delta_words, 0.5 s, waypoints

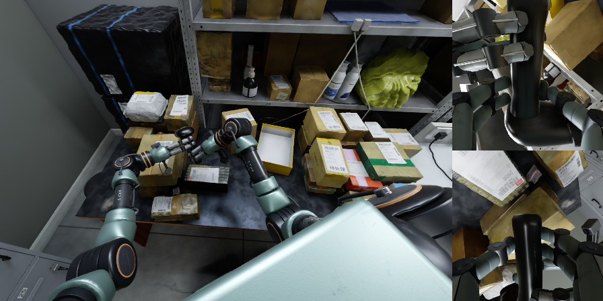R -120 575 446, -67 73 12, -52 -35 -78, 24, tips 0 -21 145, 12 20 146, -12 20 146. L -149 534 481, 81 6 58, -47 65 59, 43, tips 0 32 145, 12 -28 146, -12 -28 146. Camera 1571, 0 78 63, 100 0 0

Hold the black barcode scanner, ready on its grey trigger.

R up 1 tipaway 0 close 3t500500500i500500500m500500500 L right 0 close 16t500496500i500501500m500501500
